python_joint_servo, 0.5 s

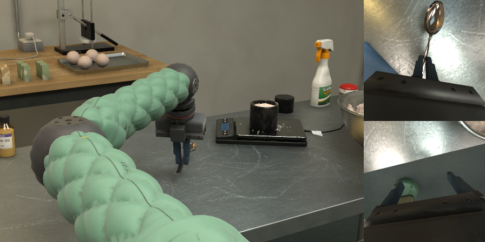R joints -20 116 15 107 111 -76 23, 666 -575 1073, 0 0 -100, 0 -100 0, 110. L joints 88 0 -89 52 85 -74 11, 998 -205 938, 19 -17 -97, -66 -75 1, 9. Torso joints 627. Camera -167 472 1477, 82 -48 -31, -50 -87 1
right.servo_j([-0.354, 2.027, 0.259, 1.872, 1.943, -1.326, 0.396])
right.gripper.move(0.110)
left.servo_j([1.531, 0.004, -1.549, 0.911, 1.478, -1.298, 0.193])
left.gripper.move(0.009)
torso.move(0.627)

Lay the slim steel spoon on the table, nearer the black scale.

right.servo_j([-0.353, 2.026, 0.258, 1.872, 1.942, -1.325, 0.396])
left.servo_j([1.508, -0.002, -1.561, 0.895, 1.465, -1.271, 0.197])
left.gripper.move(0.030)
